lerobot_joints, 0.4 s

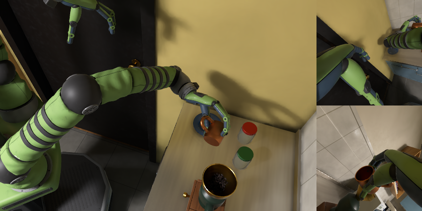R joints -9 41 -3 85 75 -96 -81, 707 -434 313, -9 -81 -58, 43 -56 71, 63, tips 15 1 146, 23 79 144, 6 79 144. L joints -53 13 5 84 -43 80 58, 438 -51 533, 0 0 -100, -100 0 0, 118, tips 15 27 141, 23 -110 144, 6 -110 144. Torso joints 514. Camera 346 -755 1049, 26 55 -80, 91 -43 0
{"right_j1.pos": -9.1, "right_j2.pos": 40.9, "right_j3.pos": -3.0, "right_j4.pos": 85.4, "right_j5.pos": 75.0, "right_j6.pos": -95.8, "right_j7.pos": -80.9, "right_grip.pos": 53, "right_thumb_x.pos": 14.8, "right_thumb_y.pos": 0.8, "right_thumb_z.pos": 145.8, "right_index_x.pos": 22.8, "right_index_y.pos": 78.8, "right_index_z.pos": 144.2, "right_middle_x.pos": 6.2, "right_middle_y.pos": 78.8, "right_middle_z.pos": 144.4, "left_j1.pos": -53.3, "left_j2.pos": 13.2, "left_j3.pos": 5.2, "left_j4.pos": 84.4, "left_j5.pos": -43.0, "left_j6.pos": 79.8, "left_j7.pos": 58.5, "left_grip.pos": 100, "left_thumb_x.pos": 15.1, "left_thumb_y.pos": 27.5, "left_thumb_z.pos": 140.9, "left_index_x.pos": 23.2, "left_index_y.pos": -110.2, "left_index_z.pos": 143.8, "left_middle_x.pos": 6.1, "left_middle_y.pos": -110.3, "left_middle_z.pos": 143.7, "t1.pos": 514.1}

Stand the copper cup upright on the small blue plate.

{"right_j1.pos": -8.7, "right_j2.pos": 44.2, "right_j3.pos": 1.9, "right_j4.pos": 83.3, "right_j5.pos": 78.7, "right_j6.pos": -92.5, "right_j7.pos": -62.2, "right_grip.pos": 41, "right_thumb_x.pos": 15.9, "right_thumb_y.pos": 26.5, "right_thumb_z.pos": 148.3, "right_index_x.pos": 21.2, "right_index_y.pos": 58.6, "right_index_z.pos": 139.2, "right_middle_x.pos": 6.2, "right_middle_y.pos": 67.0, "right_middle_z.pos": 140.6, "left_j1.pos": -53.3, "left_j2.pos": 13.2, "left_j3.pos": 5.2, "left_j4.pos": 84.4, "left_j5.pos": -43.0, "left_j6.pos": 79.8, "left_j7.pos": 58.5, "left_grip.pos": 100, "left_thumb_x.pos": 15.1, "left_thumb_y.pos": 27.5, "left_thumb_z.pos": 140.9, "left_index_x.pos": 23.2, "left_index_y.pos": -110.2, "left_index_z.pos": 143.8, "left_middle_x.pos": 6.1, "left_middle_y.pos": -110.3, "left_middle_z.pos": 143.7, "t1.pos": 514.1}
